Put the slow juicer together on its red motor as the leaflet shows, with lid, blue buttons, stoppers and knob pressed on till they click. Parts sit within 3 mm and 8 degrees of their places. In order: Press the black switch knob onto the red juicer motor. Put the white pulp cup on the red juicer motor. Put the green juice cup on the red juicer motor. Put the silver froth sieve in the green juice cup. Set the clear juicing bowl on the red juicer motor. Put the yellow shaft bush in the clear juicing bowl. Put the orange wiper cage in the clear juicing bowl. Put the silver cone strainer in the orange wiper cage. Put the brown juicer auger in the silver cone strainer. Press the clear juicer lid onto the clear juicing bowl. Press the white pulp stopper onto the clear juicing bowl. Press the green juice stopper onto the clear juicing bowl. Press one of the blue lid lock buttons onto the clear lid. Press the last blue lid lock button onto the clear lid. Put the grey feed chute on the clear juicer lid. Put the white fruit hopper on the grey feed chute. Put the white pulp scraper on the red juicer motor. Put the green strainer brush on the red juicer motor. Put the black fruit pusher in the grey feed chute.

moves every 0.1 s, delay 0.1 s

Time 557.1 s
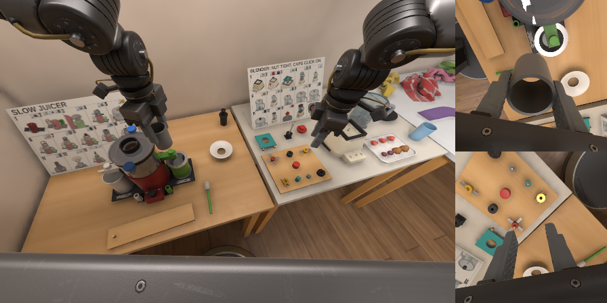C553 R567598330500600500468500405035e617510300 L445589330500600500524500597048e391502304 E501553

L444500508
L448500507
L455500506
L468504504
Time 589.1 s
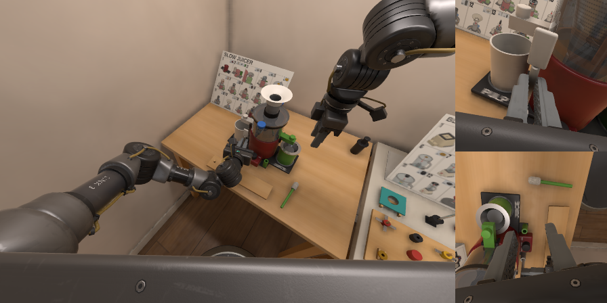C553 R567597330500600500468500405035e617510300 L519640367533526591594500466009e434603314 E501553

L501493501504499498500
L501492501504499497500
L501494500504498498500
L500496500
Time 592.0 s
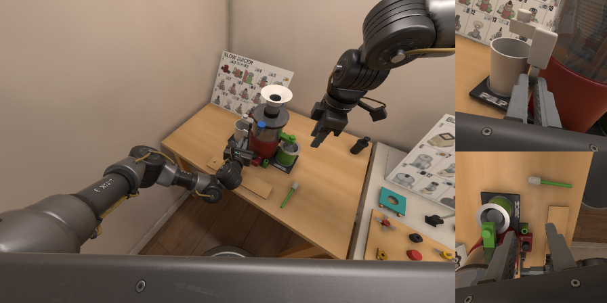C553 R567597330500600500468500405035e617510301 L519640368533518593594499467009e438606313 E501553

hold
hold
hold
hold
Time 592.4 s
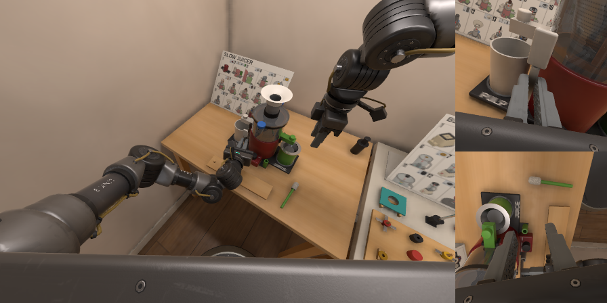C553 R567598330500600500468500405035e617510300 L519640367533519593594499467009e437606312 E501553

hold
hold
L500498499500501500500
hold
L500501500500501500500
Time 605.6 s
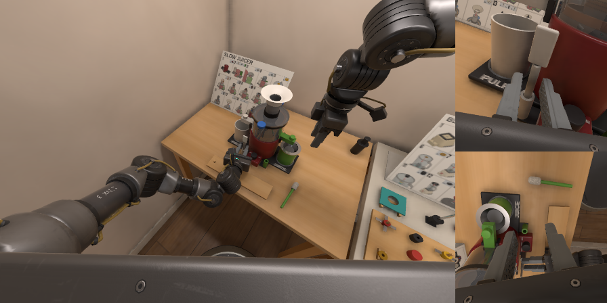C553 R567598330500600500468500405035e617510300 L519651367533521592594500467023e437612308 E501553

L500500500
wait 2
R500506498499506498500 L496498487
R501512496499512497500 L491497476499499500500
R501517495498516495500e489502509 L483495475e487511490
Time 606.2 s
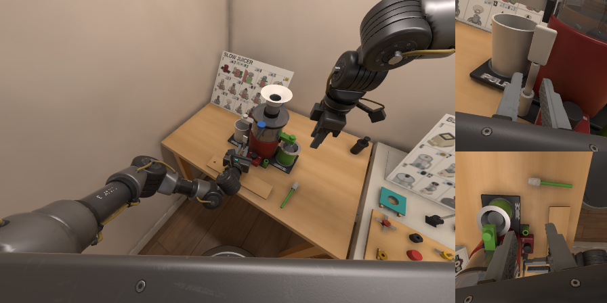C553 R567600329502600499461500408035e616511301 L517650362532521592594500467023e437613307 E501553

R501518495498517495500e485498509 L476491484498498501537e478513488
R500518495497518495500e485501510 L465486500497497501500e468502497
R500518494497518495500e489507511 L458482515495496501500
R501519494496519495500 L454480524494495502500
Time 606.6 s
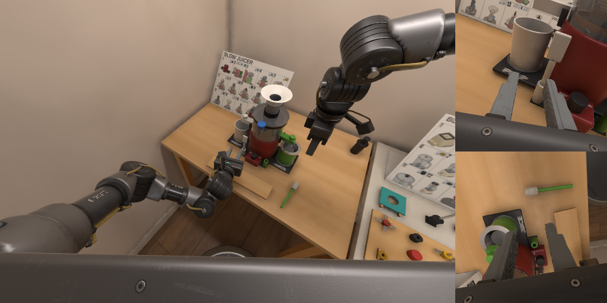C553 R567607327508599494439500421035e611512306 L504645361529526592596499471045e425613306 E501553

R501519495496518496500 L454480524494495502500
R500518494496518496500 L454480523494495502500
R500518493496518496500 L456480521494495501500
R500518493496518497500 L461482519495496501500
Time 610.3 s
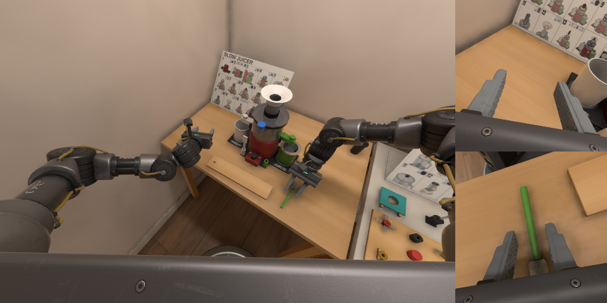C553 R565664313463582456423500564035e621566307 L475632376517540590598499482060e395598307 E501553

R500506500
hold
hold
hold
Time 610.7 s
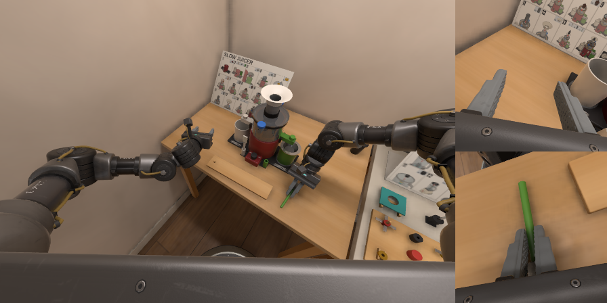C553 R565666314462582457424499565009e621567307 L475632376517540590598499482060e395598307 E501553

hold
R498488503503497497500
R497477506507495494500
R495476510510492492500
R495484511512491491500
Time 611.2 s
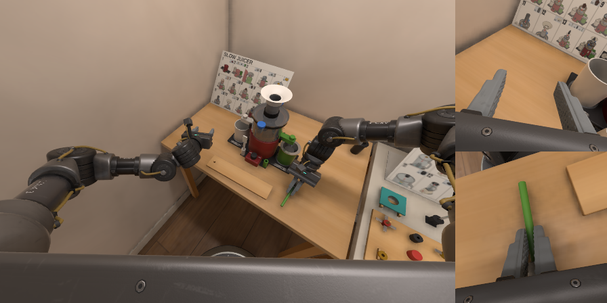C553 R564660315469586461421499561009e621560308 L475632376517540590598500482060e394598307 E501553

R494489513513490491500
R494491514514491491500 L500500500
R494492514515491491500
R494492513515491492500
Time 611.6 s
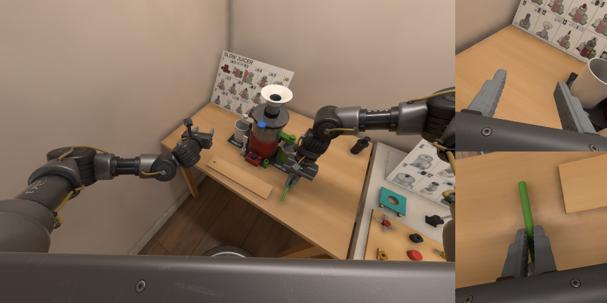C553 R561655321485596475413499550009e615554312 L475632376517540590598499482060e395598307 E501553

R493491513515491493500
R493491514515491493500e484484510
R493491514515490493500e482485510
R492491515515490494500
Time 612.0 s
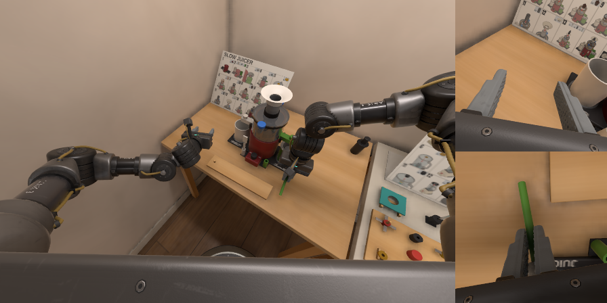C553 R559652326497600495407499538009e609549316 L475632376517540590598500482060e395598307 E501553

R492490514516491494500
R492490514516491495500
R492490514516490496500
R492490514516490496500
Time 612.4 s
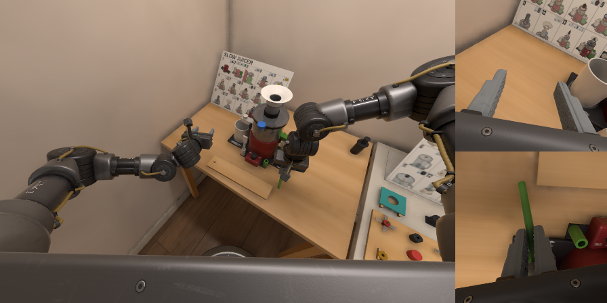C553 R556648332504598517403500525009e603546319 L475632376517540590598499482060e395598307 E501553

R491490515517491497500
R491489515517491497500
R491489514517491498500
R491488514517491499500
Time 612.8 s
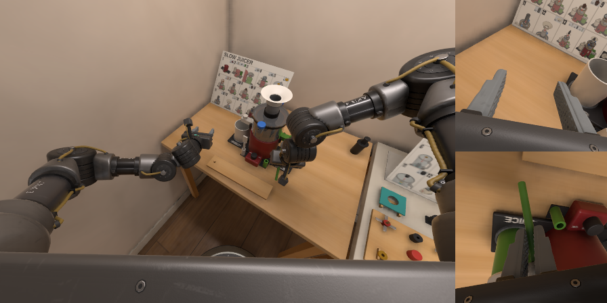C553 R552644338505591540401500512009e598545321 L475632376517540590598499482060e395598307 E501553

R490489514517490499500
R490488514517490499500
R490488513516491500500e496504501
R489488513516491501500e502507499
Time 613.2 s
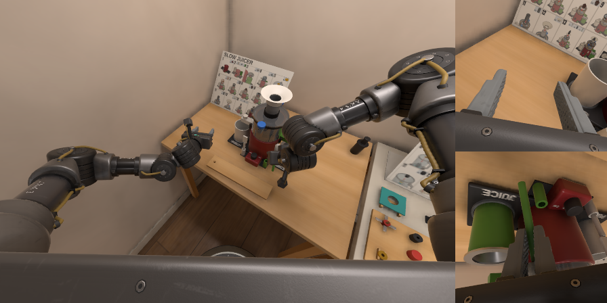C553 R548639344499579561400500498009e595546322 L475632376517540590598499482060e395598307 E501553

R489490512516491502500e513513496
R490492511515491502500e526516491
R493498507511493502500
R497502504507496501500
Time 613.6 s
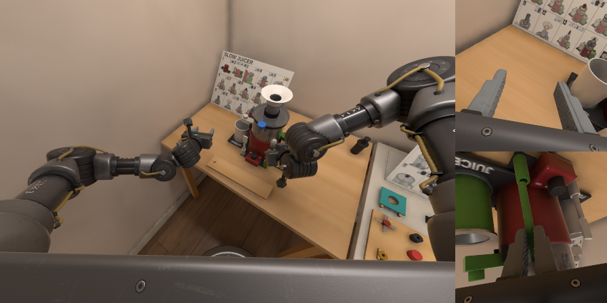C553 R544635349489565575401500486009e603552319 L475632376517540590598499482060e395598307 E501553

R499501502e522514489
Re511507494
hold
hold
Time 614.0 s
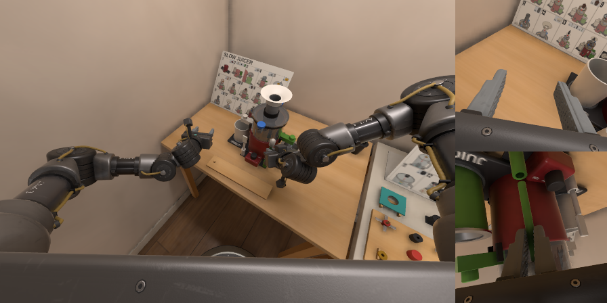C553 R543636350487562578401500483009e608556316 L475632376517540590598499482060e394598307 E501553

hold
R500501500
R501504501501500500500
R501506501e508507495
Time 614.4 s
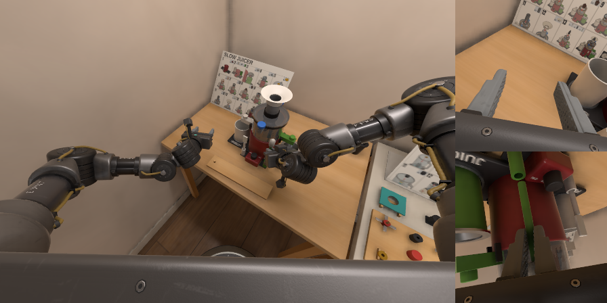C553 R543636350487562578401500483009e609556316 L475632376517540590598499482060e395598307 E501553

R501505501e509509494
R500504500e508509495
R500505500e507509495
R500505500e505508495
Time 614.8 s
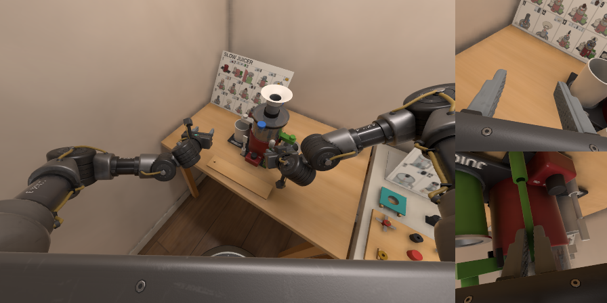C553 R544639350487561578401500483009e612560314 L475632376517540590598499482060e394598307 E501553

R499505500e504508496
R499505499e504507497
R500505500e502507496
R500505500e503507497
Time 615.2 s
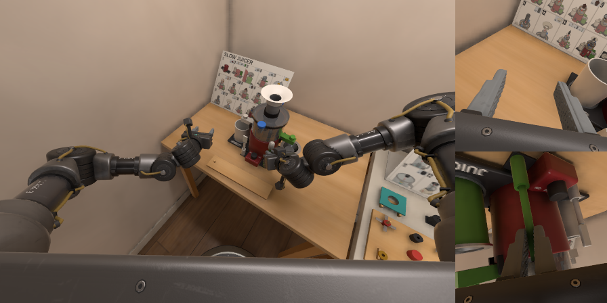C553 R544641350487561578401500483009e614563312 L475632376517540590598499482060e395598307 E501553

R500505500e502507497
R500505500e503505498
R500505500e501506498
R499505500e501507498
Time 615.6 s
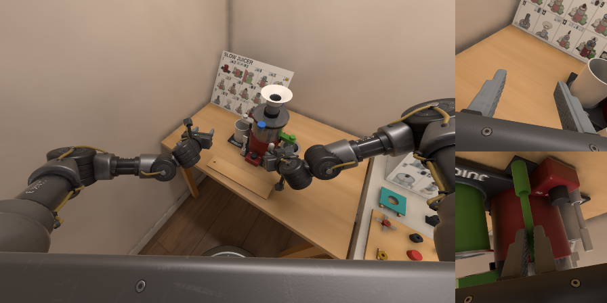C553 R544644350487561578401500483009e615566311 L475632376517540590598499482060e395598307 E501553

R499505500e501507498
R499505500e501507498
R500505500e501506498
R500505500e501506498
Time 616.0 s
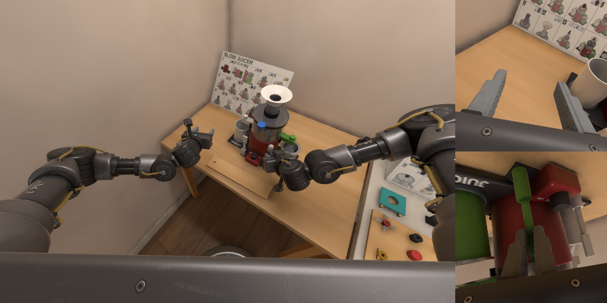C553 R544646350487561578401500483009e615569310 L475632376517540590598499482060e395598307 E501553

R500505500e500508498
R500506500e500508498
R500506500e500508498
R499505500e500508498
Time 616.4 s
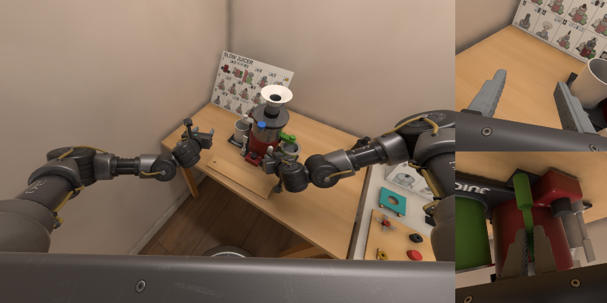C553 R544648351487561578401500483009e615572309 L475632376517540590598499482060e395598307 E501553

R500504500e501505498
R500502500e500503499
hold
R500500500
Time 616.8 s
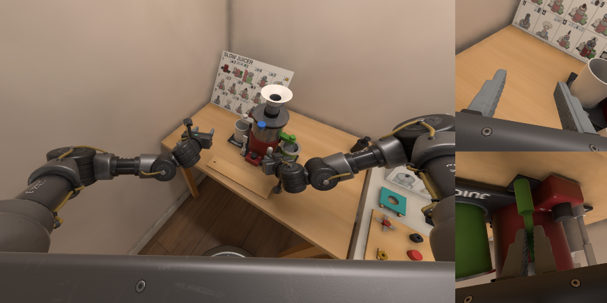C553 R544649351487561578401500483009e616574309 L475632376517540590598499482060e395598307 E501553

hold
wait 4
R500500500500500500514
hold
hold
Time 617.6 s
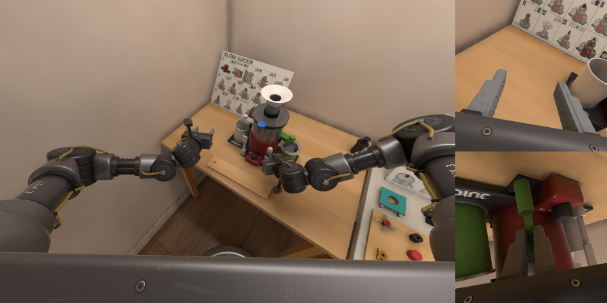C553 R544650350487561578401500483011e616574309 L475632376517540590598499482060e395598307 E501553

hold
hold
hold
hold
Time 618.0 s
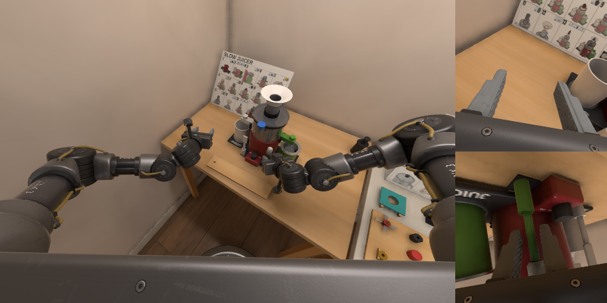C553 R544650350487561578401500483023e616574309 L475632376517540590598499482060e395598307 E501553

hold
R500499499
R502496494e504501497
R503493488e506502495
R504492484e504502496
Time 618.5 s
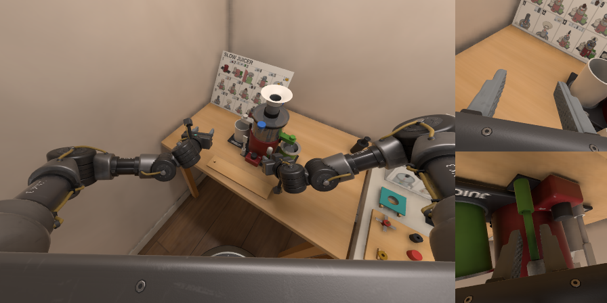C553 R544649349487561578401500483023e617574308 L475632376517540590598499482060e395598307 E501553

R503491484e497501501
R503492485500500500523e490501506
R507491490499501500500e501496501
R512491495498501499500e519488492
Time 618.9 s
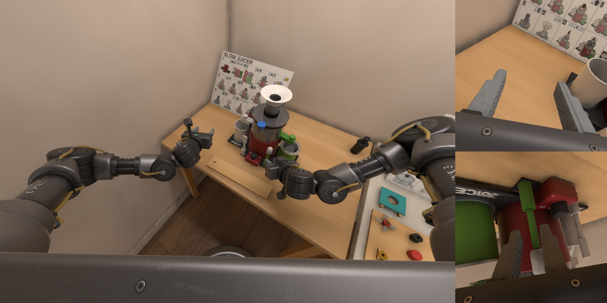C553 R546645342487562577401500483032e616574308 L475632376517540590598499482060e395598307 E501553

R516490498498501499500e529482485
R517489496498501500500e522475489
R517490495498501500500e511469498
R517490496497501500500e503464505
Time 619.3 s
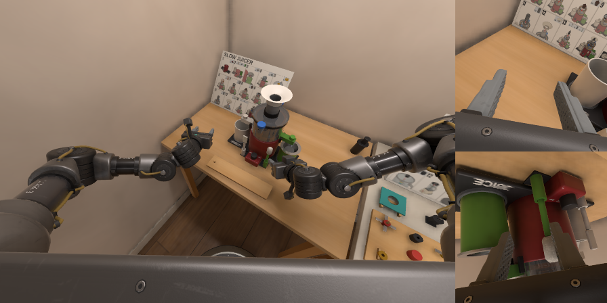C553 R551641341488564576401500485046e624565305 L475632376517540590598500482060e394598307 E501553

R531492498495502499500e513465493
R549493499492503499500e533474471
R561496499490504499500e546487453
R563496500490504499500e545496446
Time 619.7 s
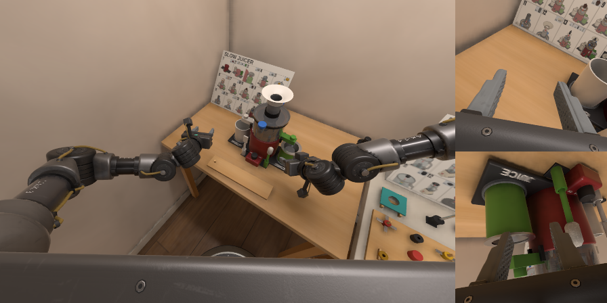C553 R567637340491569571401500488046e637554294 L475632376517540590598499482060e395597307 E501553

R561497503491504498500e536495451
R560498505491504498500e529491456
R559497508491504499500e522486463
R559497510490504500500
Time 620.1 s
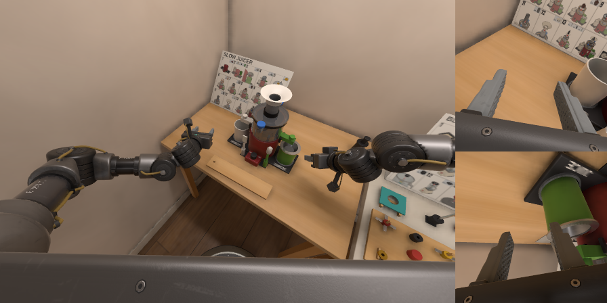C553 R591636342496578562400500493046e650551275 L475632376517540590598499482060e395598307 E501553

R558499513490504500500
R556499516491504499500
R555500519491504499500
R554499522491504500500
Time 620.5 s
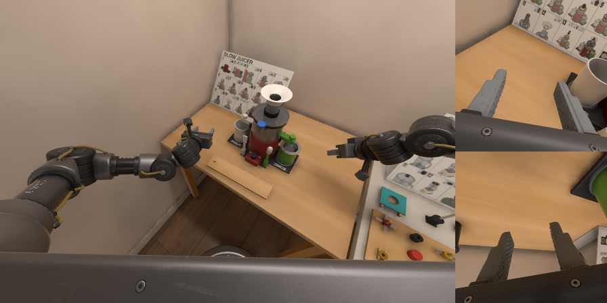C553 R615635347499586551400500499046e652549269 L475632376517540590598500482060e394598307 E501553

R553499525491504500500e493491515
R551499526491504500500
R551498529491504499500
R550499529491504500500
